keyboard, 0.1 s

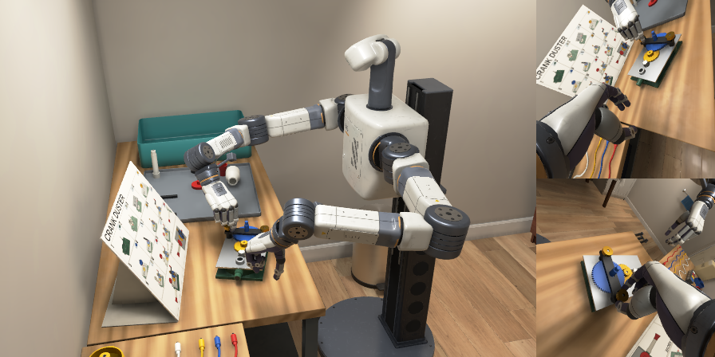R -140 840 1346, 1 100 0, 63 -1 -78, 12, tips 15 27 125, 15 65 126, 7 43 74, -10 40 66, -22 39 60. L -20 794 1058, 0 100 0, 78 0 -63, 40, tips 15 -20 124, 23 -75 125, 6 -75 125, -10 -41 65, -22 -39 59. Base. Camera 926, -1 45 89, 100 2 0

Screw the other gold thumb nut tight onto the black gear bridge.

R> e2 x3 thumb 0 1 0 index 0 -2 -1
